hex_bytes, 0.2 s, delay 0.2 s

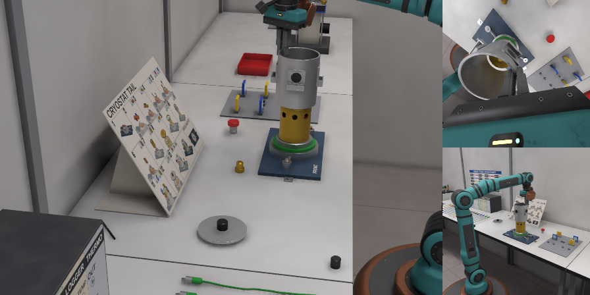R 173 535 1717, -1 100 0, -76 -1 65, 5. Camera 827, 0 44 90, 100 -1 0

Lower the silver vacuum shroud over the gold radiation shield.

8028069368087E6801FFF
